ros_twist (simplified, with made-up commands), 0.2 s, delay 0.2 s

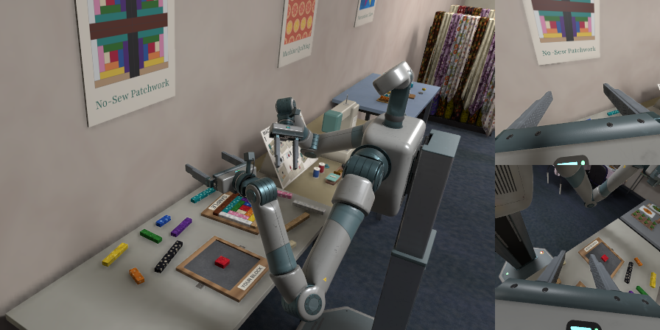R 399 67 319, -38 65 -66, 78 61 15, 60. L 516 452 456, 93 -36 -7, -36 -93 5, 128. Base. Camera -167 1520 1106, 40 -79 -46, -87 -48 7

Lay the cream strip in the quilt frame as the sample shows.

right_twist: {linear: {x: -0.076, y: 0.056, z: -0.163}, angular: {x: -0.30, y: -0.14, z: 0.63}}
right_gripper: {position: 0.060}
left_twist: {linear: {x: 0.000, y: 0.000, z: 0.000}, angular: {x: 0.00, y: 0.00, z: 0.00}}
left_gripper: {position: 0.128}
cmd_vel: {linear: {x: 0.000, y: 0.000}, angular: {z: 0.00}}
